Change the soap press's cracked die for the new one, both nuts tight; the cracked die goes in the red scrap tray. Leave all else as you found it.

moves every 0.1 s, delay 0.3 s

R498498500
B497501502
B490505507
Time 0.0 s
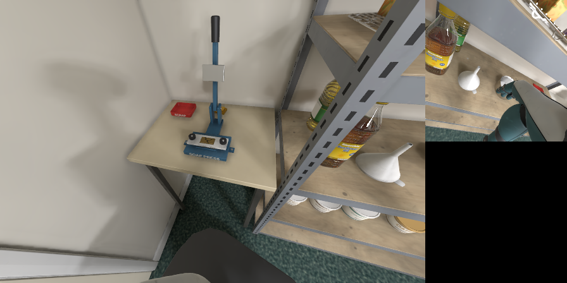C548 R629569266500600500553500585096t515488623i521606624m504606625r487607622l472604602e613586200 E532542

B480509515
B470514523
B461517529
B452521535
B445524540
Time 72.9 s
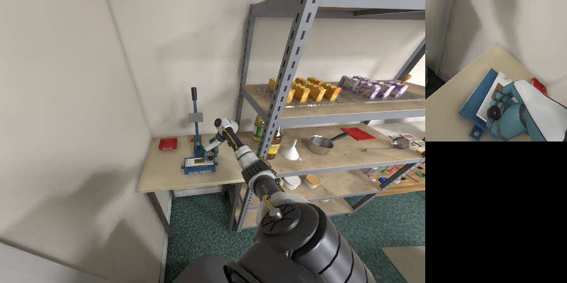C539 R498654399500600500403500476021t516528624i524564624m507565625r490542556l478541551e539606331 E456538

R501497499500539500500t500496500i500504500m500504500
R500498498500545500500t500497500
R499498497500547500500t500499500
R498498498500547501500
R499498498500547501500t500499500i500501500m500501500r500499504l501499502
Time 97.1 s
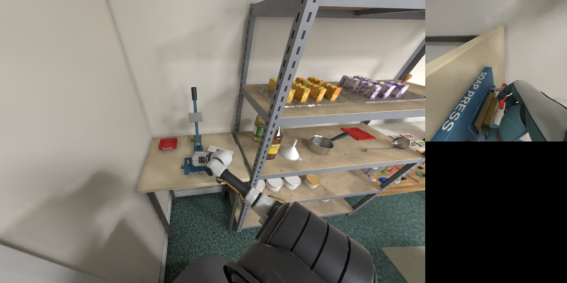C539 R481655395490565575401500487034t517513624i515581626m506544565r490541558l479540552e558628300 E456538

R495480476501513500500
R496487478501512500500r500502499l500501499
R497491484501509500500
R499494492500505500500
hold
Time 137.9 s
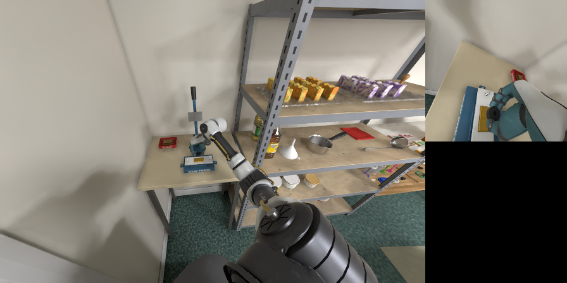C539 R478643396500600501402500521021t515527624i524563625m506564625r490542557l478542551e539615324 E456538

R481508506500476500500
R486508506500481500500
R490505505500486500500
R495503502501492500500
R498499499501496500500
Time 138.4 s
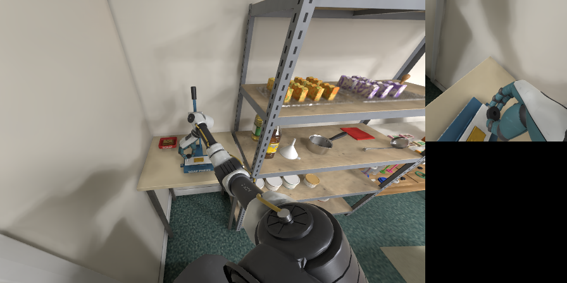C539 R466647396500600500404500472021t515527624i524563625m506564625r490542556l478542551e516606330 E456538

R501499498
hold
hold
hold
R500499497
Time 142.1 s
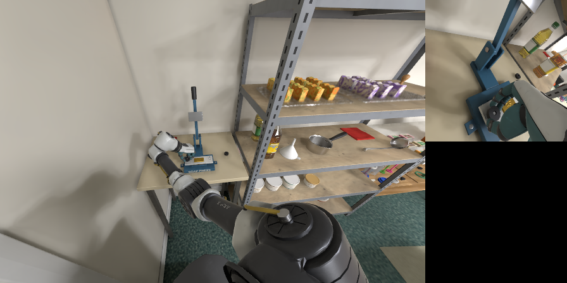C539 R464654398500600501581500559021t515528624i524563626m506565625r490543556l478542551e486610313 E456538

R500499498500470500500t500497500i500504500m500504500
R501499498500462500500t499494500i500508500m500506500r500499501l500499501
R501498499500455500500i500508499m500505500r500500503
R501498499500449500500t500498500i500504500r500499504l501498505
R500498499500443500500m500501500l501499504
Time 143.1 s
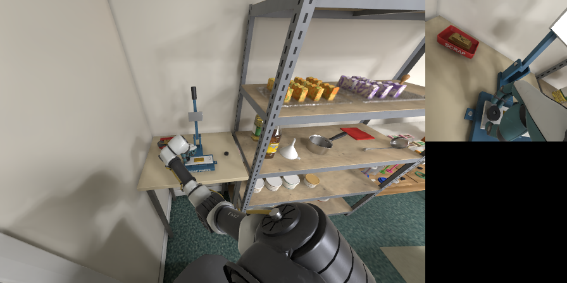C539 R464654397500600499506501600035t515522624i524573626m506572625r490541561l478540555e503626306 E456538

R500498499500442501500t500504500i500494500m500495500
R500497499500445501500
R500497499500448501500t500504500i500494500m501495500
R500497498499455501500t500504500i500494500m501495500
R500497498499470501500t499499500i500494500m500495500
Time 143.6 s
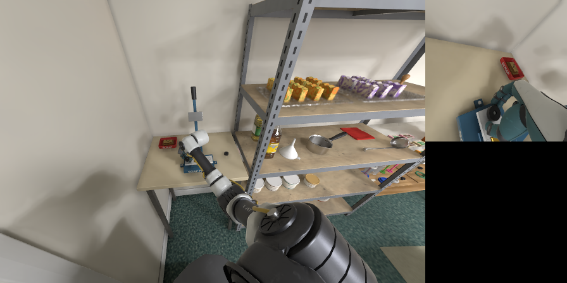C539 R464655397501600500419501559033t515523624i524570626m506571625r490540566l479539559e520623316 E456538

R500497498499496500500i500499499m500495500
R501498498500520500500t500506499i499496499m500499499
R502498498500539500500t501513497i499494498m500498498r500501498l500501498
R501498498500549500500t503517496i499492498m499495497r500500497l501500497
R500498498500553500500t503516496i498490497m499492497r500500497l501501497
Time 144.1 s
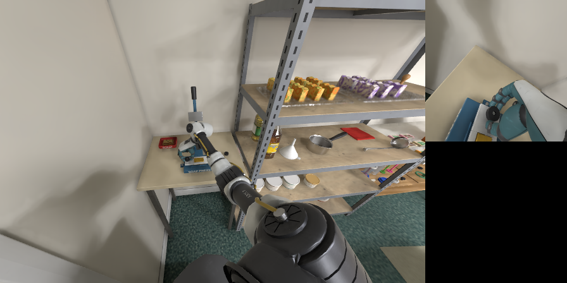C539 R464654397500600500400500504025t515524624i524564626m506563626r490540566l479539559e518613325 E456538

R499498499500555500500t504514496r500500497l501501497
R499498499500557499500r500500497
R499498499500557499500r500500497l500500498
R500498498500558499500r500501497l500500498
R500498498500559499500
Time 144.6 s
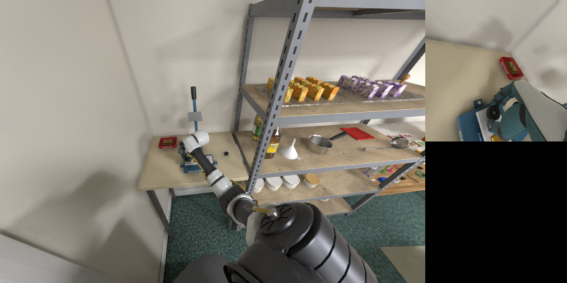C539 R464654397499600499433500575021t514527624i524564626m506564625r490540562l479540556e519626313 E456538

R499498498500559499500m500494498r500501498l500501498
R499498499500557499500
R499497498500554499500t502515496r500501498
R499497498500549498500
R499497499500544499500
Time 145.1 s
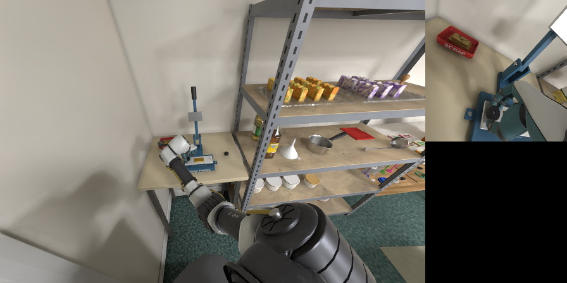C539 R464654397499600500526501597021t515527624i524564626m506563625r490541558l479540552e500624307 E456538

R499497499499537499500r499501499l500501499
R500497498499527500500
hold
R500497498500504500500
Rt504513497i499492498m500495498r500501500
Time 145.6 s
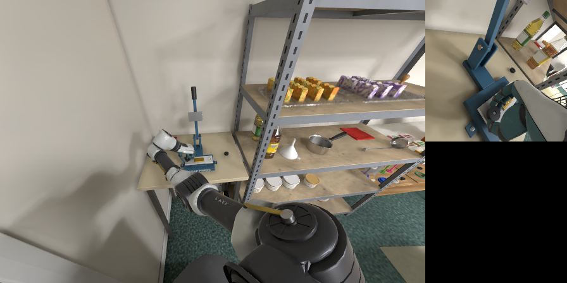C539 R464654398500600500588500548021t514527624i523563626m506563625r490542556l478541551e484605316 E456538

Rt504510498i499493498m500496498
Rt503508498i499494498m500497498
R499498499500493500500t501503499i500498499m500499499
R499498499500485500500t499499500i500501500m500501500r500499500
R500498499500474500500t499497500i500503500m500503500
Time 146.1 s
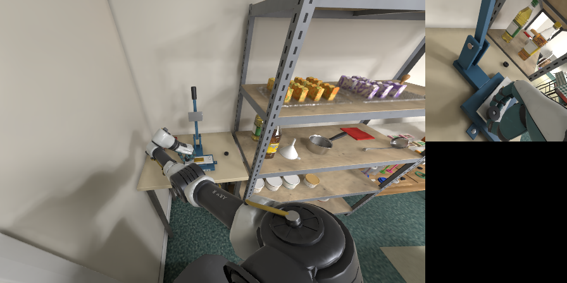C539 R464654397500600500593500538022t515527624i524564626m506563625r490543556l478542551e482600318 E456538

R500498498500466500500t499495500i500504500m500504500
R500499498500459500500t500496500i500507499m500507500r500499504l500499501
R500498498500453500500t501499500i500505499m500506500l501498505
R501498499500447500500i500503500m500503500r500497505l500498504
R501498498500443500500r500499505l501499506
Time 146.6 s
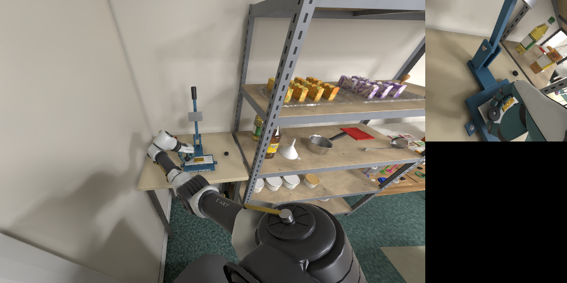C539 R464654397500600500576500565029t514523624i524567626m506567625r490542556l478542551e488612312 E456538

R501498499501442500500i500499500m500499500r500500504
R500498499501441500500i500499500r500501503l501500504
R500498499500441501500r500500502
R500498499499441501500
R500498499499442501500t500504500i500495500m500496500r500500501
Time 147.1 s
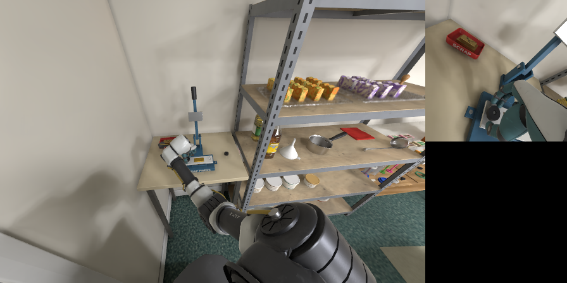C539 R464654397500600500496500600035t515522624i524572625m506572625r490540564l479540558e505627307 E456538

R500498499500444501500
R500498498500446501500i500495500m500495500
R500497498499453501500t500498500i500495500m500496500
R500497499499460501500i500495500m500496500
R500497498500482500500i500499500m500495500
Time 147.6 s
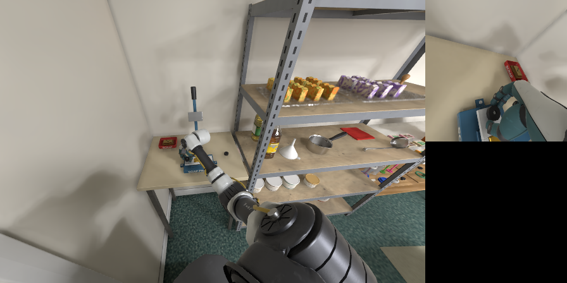C539 R464654397501600500414500551028t515525624i524568625m506569625r490540566l479540560e521622317 E456538

R501498498500508500500t500504500i499497499m500499500
R501498497500532500500t501510498i499495498m500497498r500500498l500500498
R502498498500545500500t501515497i499492498m500495497r500500497
R500498498500552500500i499491497m500494497r500500497l501500497
R500498499500554500500t503513497i498490497m500492497r500500497
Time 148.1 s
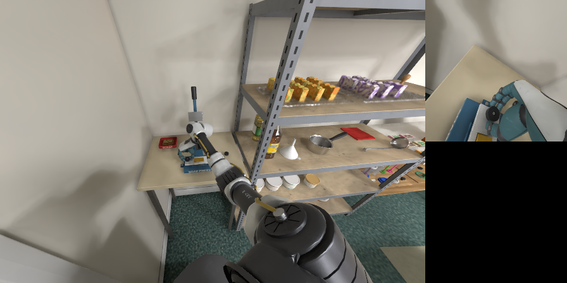C539 R464654397500600500400500508025t515524624i524565626m506564625r490540566l479540560e519614325 E456538

R499498499500557499500t503512497r500500497l501500498
R500498499500557499500r500500497l500500498
R500498498501559499500r500500497l500500498
R500498498501559499500
R499498498500559499500t503513497r500501497l500501498
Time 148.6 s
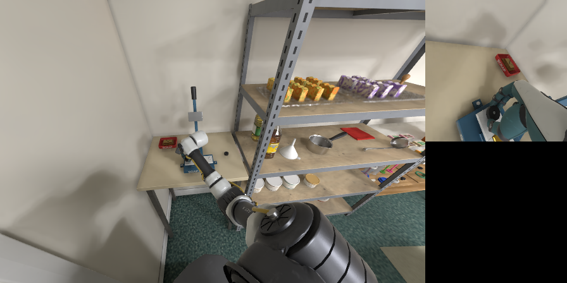C539 R464654397500600499440500580021t514528624i524564625m506564625r490540562l479540556e517626312 E456538

R499498498500559499500
R499498498500556499500
R499498498500551499500m500494498r500501499l500501498
R499498499500546499500
R499498499500540499500
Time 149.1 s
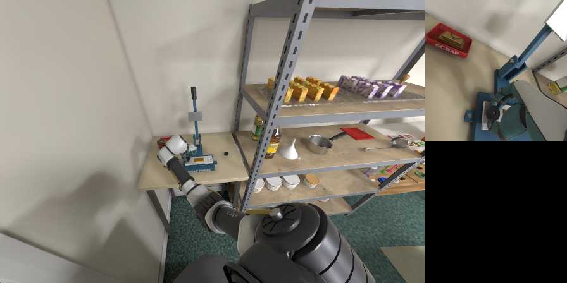C539 R464654398499600500536501593021t515527624i524564625m506563625r490541558l479541553e497623307 E456538

R499497498500532499500t503511497i499493498m500495498r500501499
R499498498500514499500t502504499i500497499m500498499r500501500
R499498498499493500500t501499500i500501500m500501500r500499500
R500498498499475500500t501497500i500503500m500503500l500500501
R500498498500465500500t500495500i500505500m500504500
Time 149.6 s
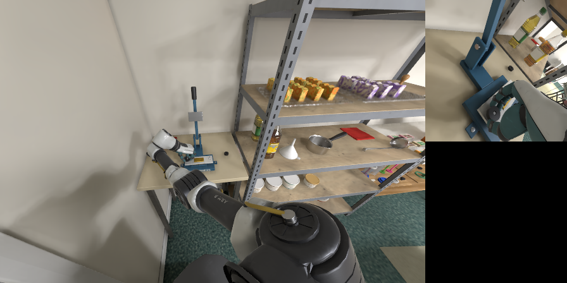C539 R464655398500600500590500544021t514527624i524564625m506563625r490542556l478541551e483603317 E456538

R500498498500460500500t500495500i500506500m500506500r500499504l500500503
R500498499500453500500t501498500m500506500l500500503
R500498499500446500500i500502500m500503500r500500507l501498505
R500498498501443500500r500500505l500499503
R500497499501442501500r500500504
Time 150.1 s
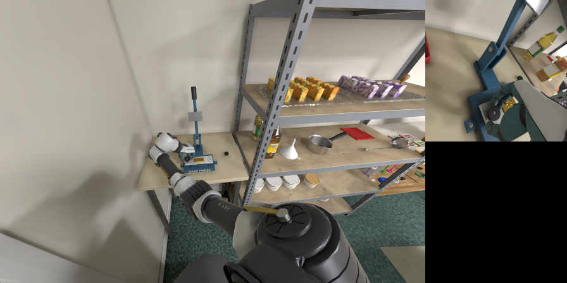C539 R464654397500600500566500575032t514522624i524570625m506569625r490541558l478541552e490616310 E456538

R500498499500441501500l500500502
R500498499500442500500l501499503
R500498499500442500500r500500501
R500498499500442501500t500504500i500495500m500496500
R500497499499443501500
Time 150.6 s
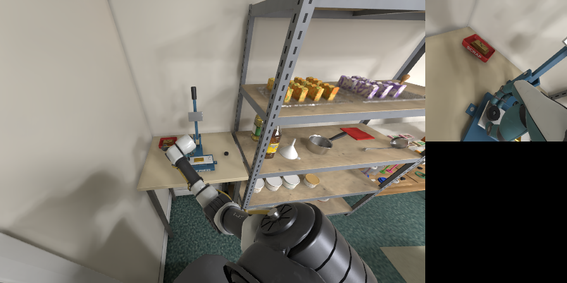C539 R464655398500600500476500597035t515522624i524572625m506572625r491540565l478540557e510627308 E456538

R500497499499446501500i500495500m500496500
R499496499499451501500t500503500i500495500m500496500
R499497498499460501500i500495500m500496500
R500497498500482501500t500503501i499499500m500496501
R501498498500509500500t500501500i499498499m501500500
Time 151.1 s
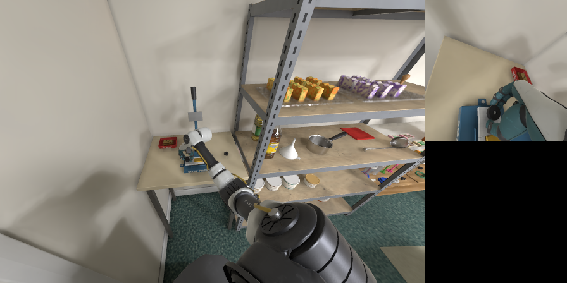C539 R464655397501600500406501535027t515525624i524567625m506568625r491540566l479539560e521619320 E456538

R501498498500532500500t500507499i499496499m500498499r499500499l500500499
R501499498500545500500t500513496i499492498m500495497r500500497l500500497
R500498499500552500500t501515496i499491498m499492497r500500497l501500497
R500498499500555500500r500500497
R500498499500556500500t502512496i498491497r500500497l501501498
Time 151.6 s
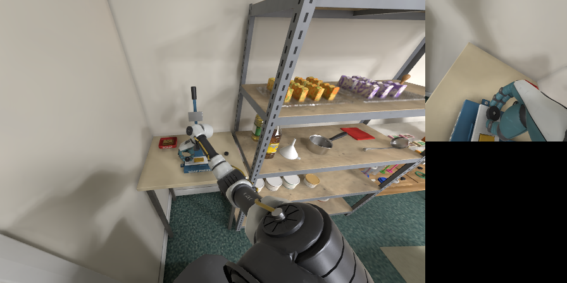C539 R464654397500600500402500520024t515526625i524565626m507566626r490540566l479539559e520616323 E456538

R500498499500557499500t502513496m500493497r500500497l500500498
R500498499500558499500r500500497l500500498
R500498499500558499500r500500497l500500498
R500498498500558499500
R500498498500559499500r500501498l500501498
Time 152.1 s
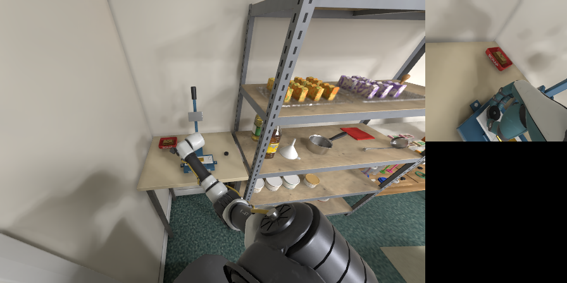C539 R464655397499600499458500591021t515528624i524564625m506565625r490540561l479540555e514627309 E456538

R500498498500555498500
R500497498500551499500
R500497498500546499500r499501499l500501499
R500497498500540500500
R500497498500533500500
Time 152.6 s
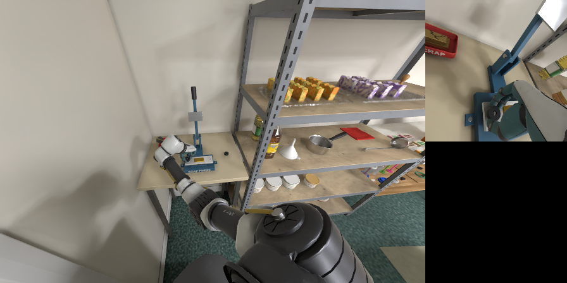C539 R464655397499600500553500585021t515528624i524564625m506565625r491541557l479541552e493620308 E456538

R500497498500520500500r500502499
hold
hold
hold
R500498498500492500500t502507498i499495499m500496499
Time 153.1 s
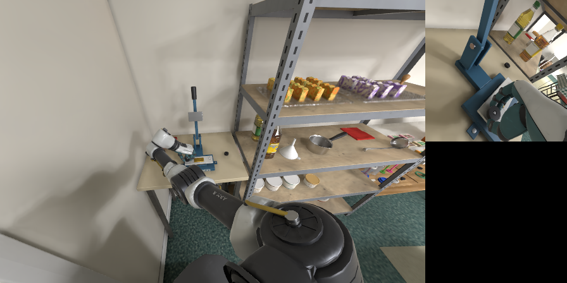C539 R464655397500600500592500538021t514528624i524564625m506565625r490542556l478542551e482600318 E456538

R500498498500483500500t500501500i500499500m500499500
R500498498500472500500t500498500i500502500m500502500
R500498499500465500500t499496500i500504500m500504500
R500498499500459500500t499496500i500504500m500504500
R501498499500453500500i500504500m500503500r500500501
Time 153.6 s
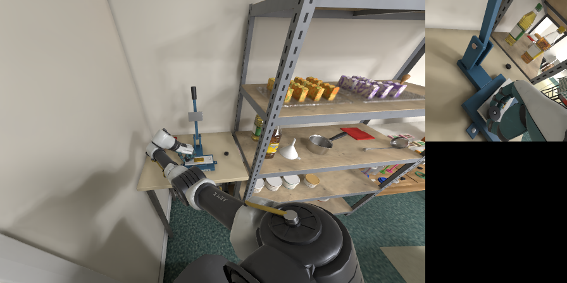C539 R464655397500600500588500547023t515527624i524565626m506565625r490543556l478542551e484604316 E456538

R501499498500446500500i500503500m500502500r500500503l500499504
R501499498500443500500t500499500r500498506l500499503
R500498499500442500500m500501500r500499503l501498505
R500498499500441501500r500498504l501499504
R500497499500441501500r500499505l501499504
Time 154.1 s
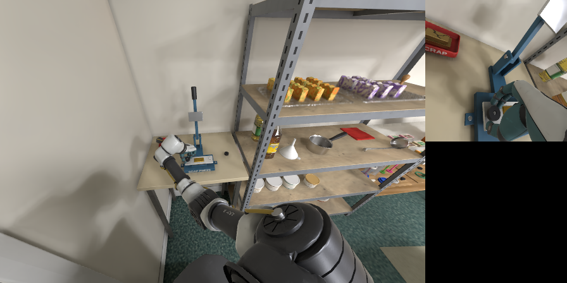C539 R464655397500600499534501594032t514523624i524571626m506570625r490543557l478541552e498623307 E456538

R500498499500441501500r500498503l500500502
R500498499500441501500t501504501i500494500m500495500r500500503l500500502
R500498499500444501500l500500501
R500497499499447501500t500504500i499494500m500495500
R500497499499453501500t500506500i499494500m500495500
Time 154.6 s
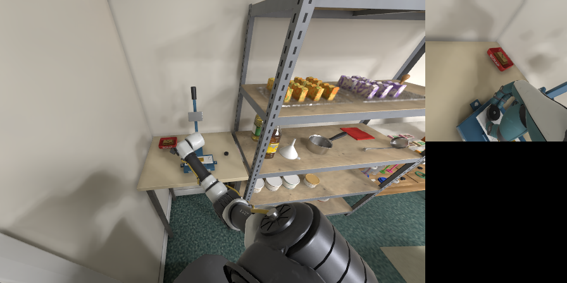C539 R464655397501600500439501579034t514522624i524571626m506571625r490540565l479539559e517626312 E456538

R500497499499461501500i500498500m500495500
R500497498500485500500t500506498i500496498m500499499r500500499
R500497498500511500500t500512497i499494498m500497498r500500497l500500497
R501498498500533500500t500517495i498491498m500494497l501500497
R500498498500546500500t501513496i499493498m500495498r500500497
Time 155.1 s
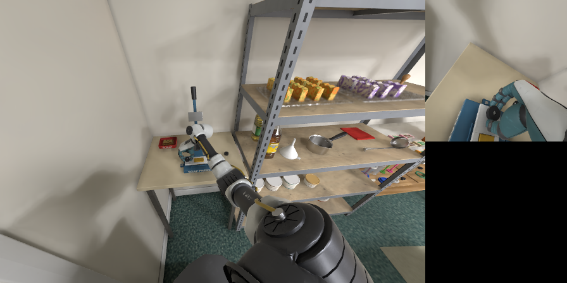C539 R464655397500600500400500505023t516527625i524565626m506565626r490540566l479539560e518613326 E456538

R500498498500553500500t501510497i499494498r500500497l501501497
R499498499501554500500t502511497i499493498r500500497
R499498499501556500500t503513497i498492498m500493498r500500497l500500498
R500497499500557499500t503515496m500493497r500500497l500500498
R500497499500558499500l500500498
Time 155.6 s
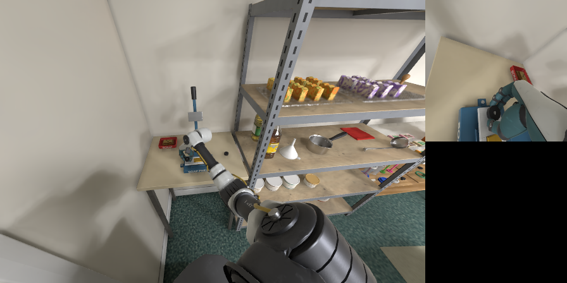C539 R464655397500600499416500554022t514528624i524565626m506566625r490540562l479540556e521623317 E456538

R500498499500559499500r500501498l500501498
R500497499500558499500
R500497499500558499500
R500497499500556499500r499501499l500501499
R500497499500551499500
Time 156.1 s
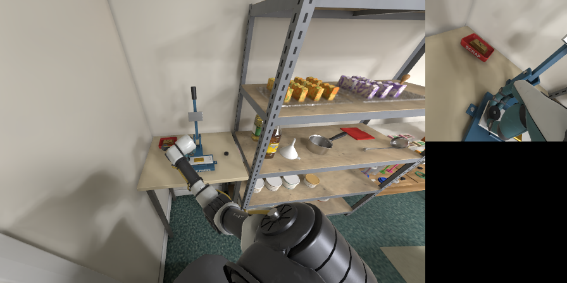C539 R464655397499600500498500600021t515528624i524564626m506565625r491541558l479540552e505627306 E456538

R500497499500545499500
R500497499500539499500r500501499
R500497499500531499500t503511497i499494498m500495498
R500497498499511500500t501504499i500498499m500498499
R500497498499492500500t501499500i500501500m500501500r500499501
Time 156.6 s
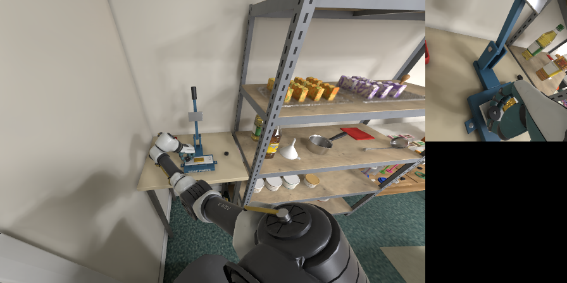C539 R464655398499600500577500563021t514528624i524564626m506565625r490542557l478542551e488612313 E456538

R501498498500474500500t501497500i500503500m500503500
R501498498500465500500t500495500i500505500m500505500
R501499498500459500500t500495500i500507500m500506500r500500502l500498504
R500498499500452500500t500497500i500504500m500503500r500499506l500499503
R500499499500446500500l501499506
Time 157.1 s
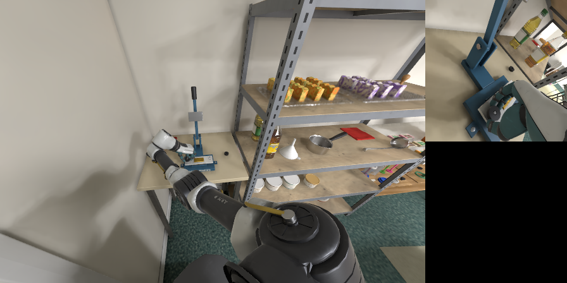C539 R464655397500600500584500555025t515526624i524566626m506567625r490541557l478542551e485608314 E456538

R500498498500443500500r500500504l501499504
R500498499500441500500r500500502l500499504
R500498499500441501500r500500502
R500498499500441501500r500500502
R500498498500442501500t501500500
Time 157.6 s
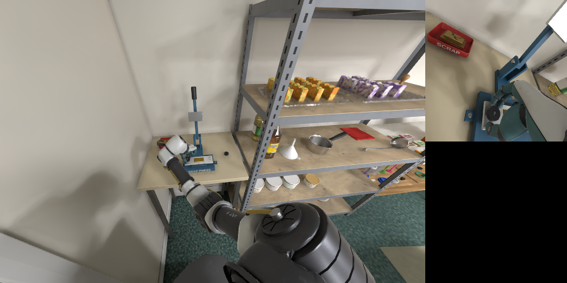C539 R464655398500600500515500599035t514522624i524572626m506572625r490540563l479540557e501625306 E456538

R500498498500442501500t501505500i499494500m501496500r500500501
R500497499499444501500
R500497499499446501500t500505500i500494500m500496500
R499497499499452501500t500504500i500494500m500496500
R500497498500461501500t500504500i500499499m500496500
